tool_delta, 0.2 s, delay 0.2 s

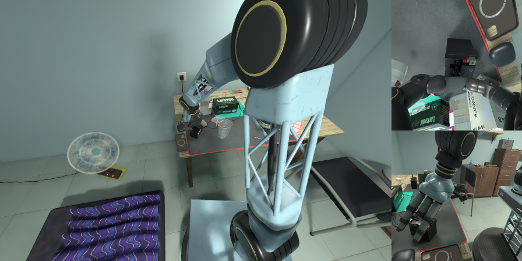R -1 624 609, 9 94 32, -91 -5 41, 29, tips 0 -28 158, 30 109 169, 0 24 160, -30 109 169. Base. Head 2 48. Camera 1498, 0 74 67, 100 0 0

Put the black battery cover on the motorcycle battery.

R502499510500499500485t500502499i500501499m500497499r500501499 B500500500 E500500
